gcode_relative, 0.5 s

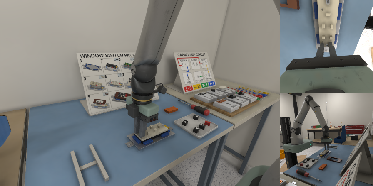R 426 58 39, 0 0 -100, -99 -11 0, 16. Camera 91 307 346, 76 -54 -36, -56 -82 6

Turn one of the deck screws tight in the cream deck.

G91 G1 X-0.5 Y-2.1 Z22.3 A0.1 B0.3 C4.1 S13.5
